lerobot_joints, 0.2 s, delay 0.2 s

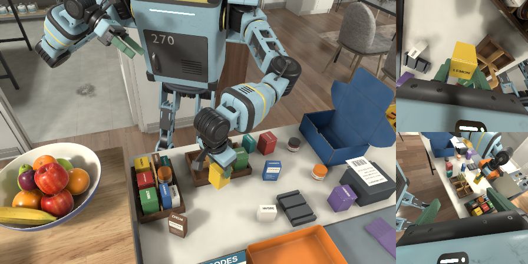R joints 72 36 -35 129 -86 78 -29, 351 -43 394, 8 81 -58, 91 18 38, 110. L joints 88 34 -79 71 -103 102 -1, 533 284 142, -18 15 -97, -60 -80 -1, 49. Torso joints 500. Base. Camera 1069 342 786, -71 -18 -68, -25 97 1
{"right_j1.pos": 72.4, "right_j2.pos": 35.5, "right_j3.pos": -35.4, "right_j4.pos": 129.0, "right_j5.pos": -86.2, "right_j6.pos": 78.1, "right_j7.pos": -29.1, "right_grip.pos": 100, "left_j1.pos": 87.6, "left_j2.pos": 33.6, "left_j3.pos": -79.2, "left_j4.pos": 70.9, "left_j5.pos": -102.9, "left_j6.pos": 102.2, "left_j7.pos": -0.5, "left_grip.pos": 45, "t1.pos": 500.4, "forward.pos": 0.0, "left.pos": 0.0, "turn_left.pos": 0.0}

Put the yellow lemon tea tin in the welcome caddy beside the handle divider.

{"right_j1.pos": 72.4, "right_j2.pos": 35.6, "right_j3.pos": -35.4, "right_j4.pos": 129.0, "right_j5.pos": -86.2, "right_j6.pos": 78.1, "right_j7.pos": -29.1, "right_grip.pos": 100, "left_j1.pos": 86.2, "left_j2.pos": 34.0, "left_j3.pos": -76.5, "left_j4.pos": 72.5, "left_j5.pos": -99.9, "left_j6.pos": 103.4, "left_j7.pos": 17.9, "left_grip.pos": 36, "t1.pos": 500.4, "forward.pos": 0.0, "left.pos": -0.1, "turn_left.pos": 0.0}
